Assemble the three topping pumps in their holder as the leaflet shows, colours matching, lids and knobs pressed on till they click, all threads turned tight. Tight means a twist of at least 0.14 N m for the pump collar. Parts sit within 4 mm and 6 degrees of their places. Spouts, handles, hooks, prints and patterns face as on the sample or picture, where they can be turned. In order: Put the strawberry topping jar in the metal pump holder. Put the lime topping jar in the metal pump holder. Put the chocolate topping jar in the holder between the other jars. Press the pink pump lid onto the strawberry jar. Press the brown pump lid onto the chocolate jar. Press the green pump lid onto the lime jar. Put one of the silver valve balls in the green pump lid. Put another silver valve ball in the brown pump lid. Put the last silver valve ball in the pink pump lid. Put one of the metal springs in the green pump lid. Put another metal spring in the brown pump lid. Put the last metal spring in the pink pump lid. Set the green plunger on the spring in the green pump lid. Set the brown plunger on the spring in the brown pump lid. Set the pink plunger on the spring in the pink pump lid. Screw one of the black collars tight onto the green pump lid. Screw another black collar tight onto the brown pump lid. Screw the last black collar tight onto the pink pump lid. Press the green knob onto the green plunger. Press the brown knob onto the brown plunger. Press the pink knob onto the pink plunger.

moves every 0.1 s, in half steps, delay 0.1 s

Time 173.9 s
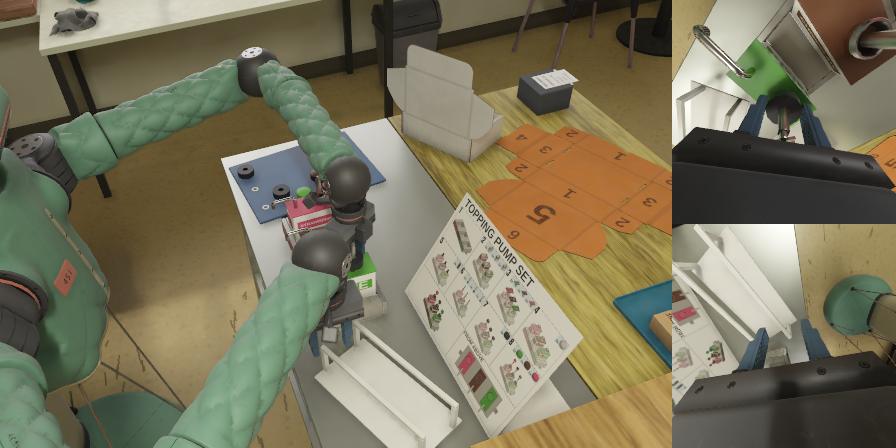C543 R484725414500600500406500467046e424671303 L493740480500600500561500579046e437689593

hold
L498500501500502500504
hold
L498500501500508500500
L498500501500534500500e503504495
L498500501500554500500
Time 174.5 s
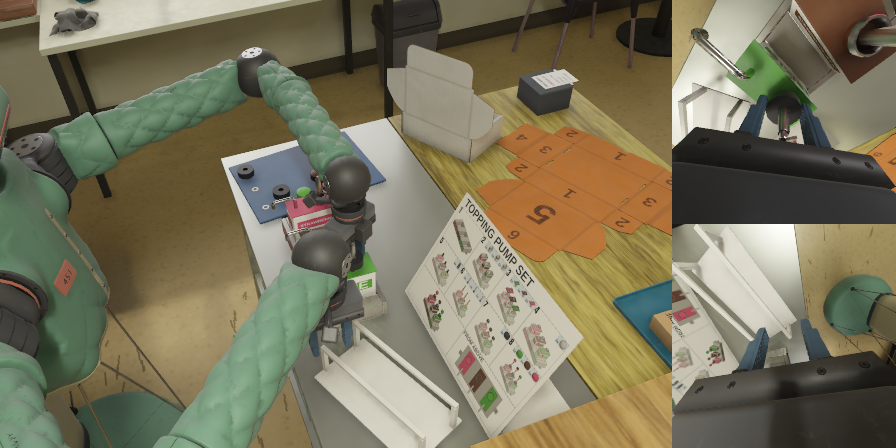C543 R484725414500600500406500467046e424671303 L493740480500600500563500578045e437689593

L498498501500542500500
hold
hold
L498498501500508500510
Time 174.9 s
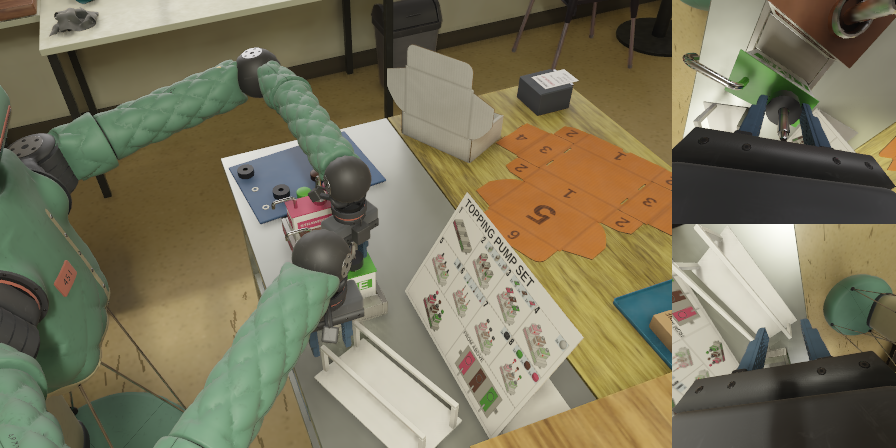C543 R484725414500600500406500467046e424671303 L493740480500600500578500562045e437689593

L498498501500508500509
hold
hold
hold
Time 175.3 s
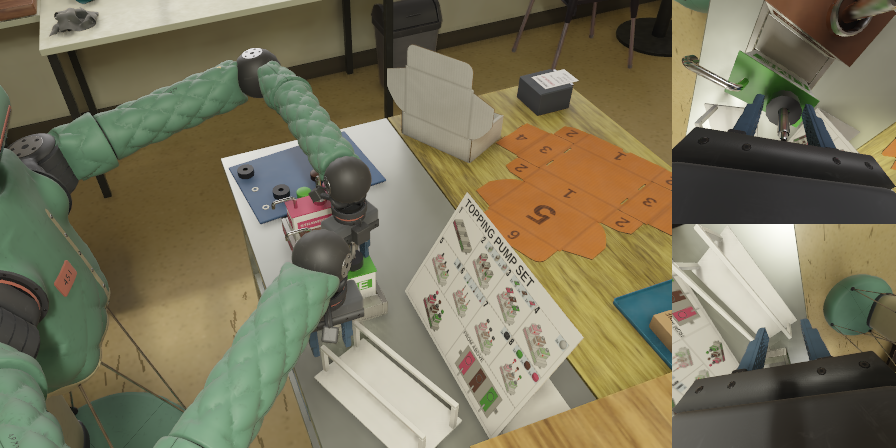C543 R484725414500600500405500467046e424671303 L493741480500600500580500560054e437689593

L498480501
L495456503
L487432517500490500500
L473422539500474500507e479464526
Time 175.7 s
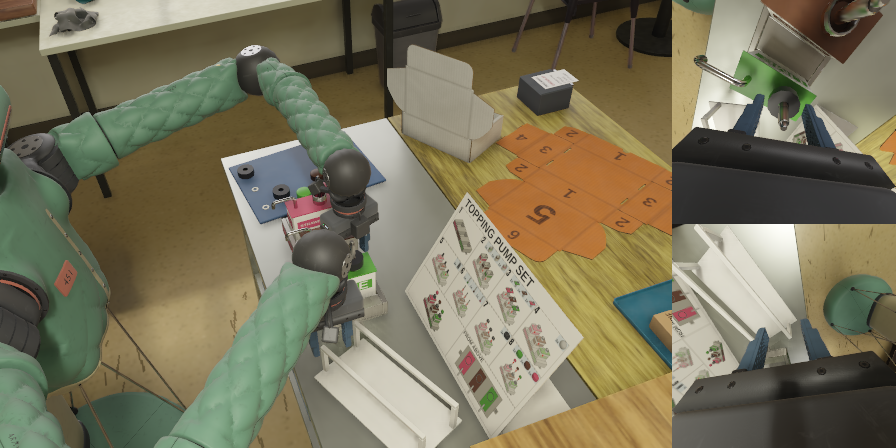C543 R484725414500600500406500467046e424671303 L493735480500600500580500560054e437688593

L462426560500458500500e463460546
L451442578500446500500
L444466589500438500500
L443482591500436500500
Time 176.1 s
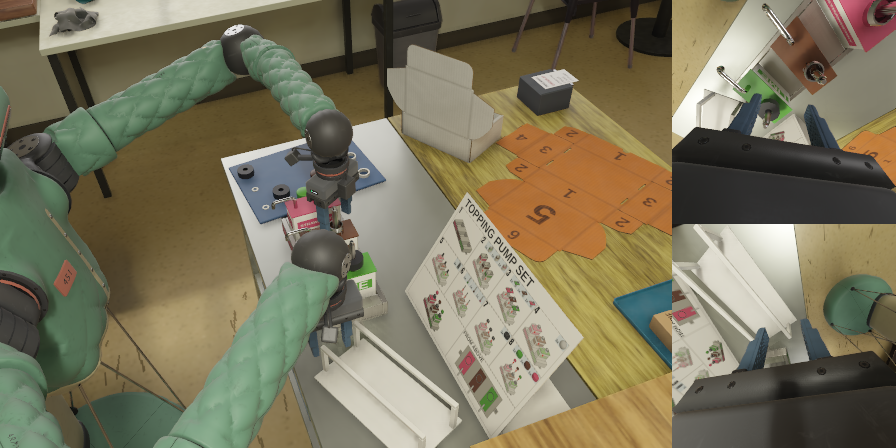C543 R484725414500600500406500467046e424671303 L485721494500600500556500583061e428679603

L441490592500434500500e433496576
L439498592500434500500e427494574
L439504592499436502500
L440508594499434502500
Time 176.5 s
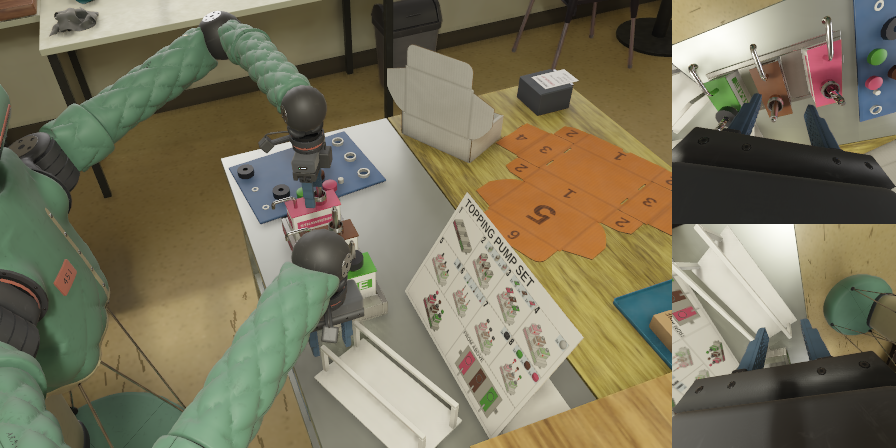C543 R484725414500600500405500467046e424671303 L474720510501600500517500598061e413678620

L443512593500436500500
L441516590500436500500e416514563
L441520592501436502500e412514560
L441520590501438502500e414520554
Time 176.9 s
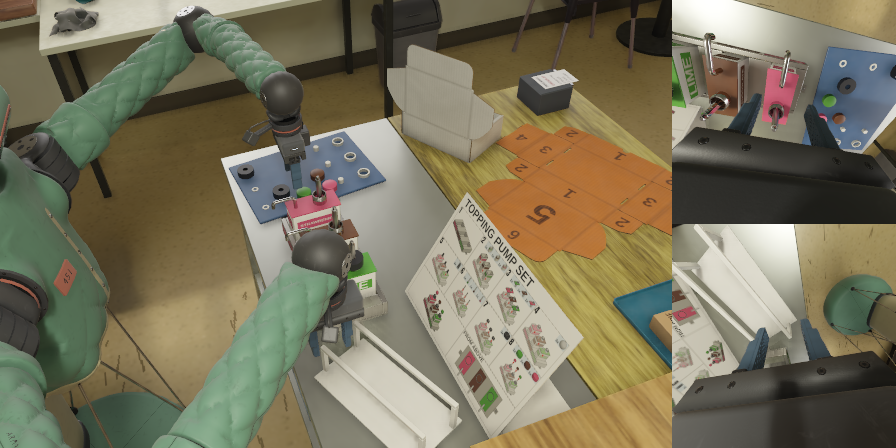C543 R484725414500600500406500467046e424671303 L460724533501600500464501593061e393680636

L441524590500436500500e408524551
L444526587500438500500
L444530587500438500500
L444532587500438500500
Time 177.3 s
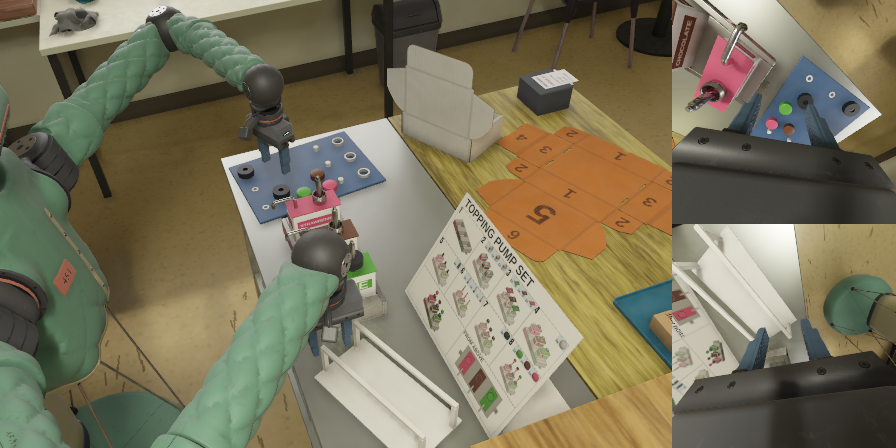C543 R484725414500600500405500467046e424671303 L448730552500600500425500567061e372685648

L444534587500438500500
L444536587501440502500e399530530
L445538583501442502500e403528522
L445542583500440500500e398530517
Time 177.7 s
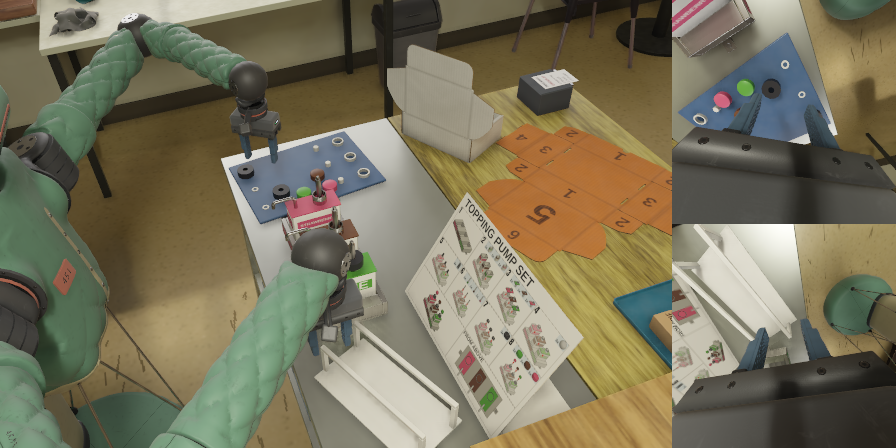C543 R484725414500600500405500467046e424671303 L436738570500600500404500527061e349692656

L446546579500442500500
L449550578502444501500
L452558574502446501500
L458564568500452500500
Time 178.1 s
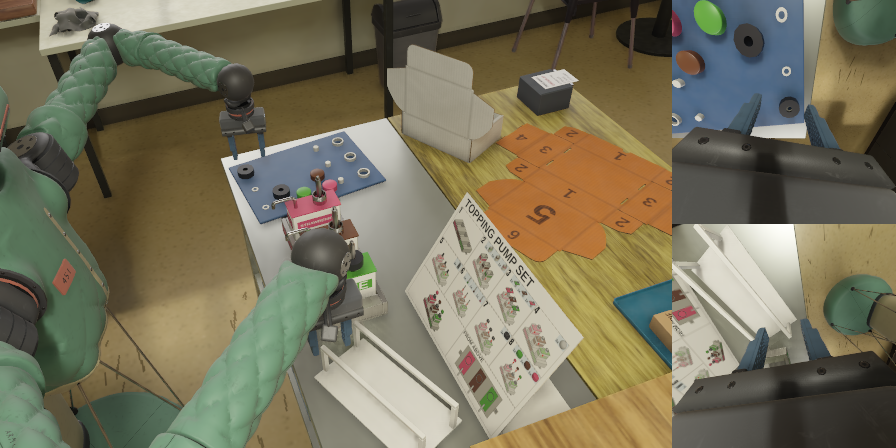C543 R484725414500600500405500467046e424671303 L425749588500600500401500484061e325700660

L466560551500464500500
L480552530500478500500
L491532510502490501500
hold
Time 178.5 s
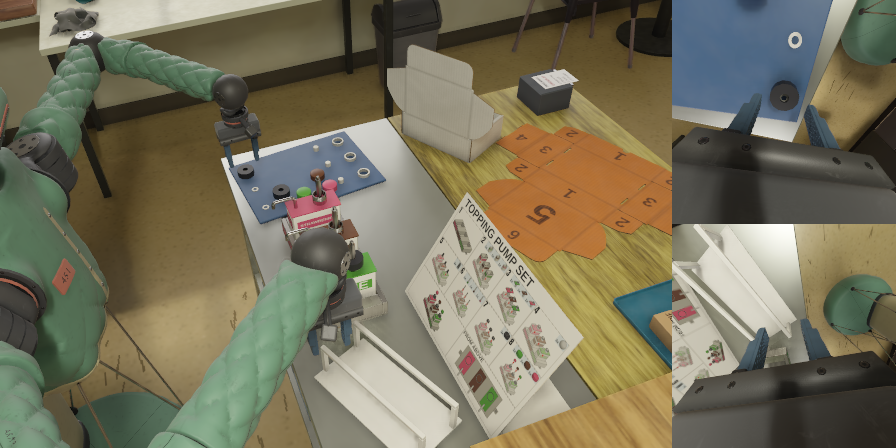C543 R484725414500600500405500467046e424671303 L420761597500600499408500461061e310704659

L499498498
hold
hold
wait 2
L501496496
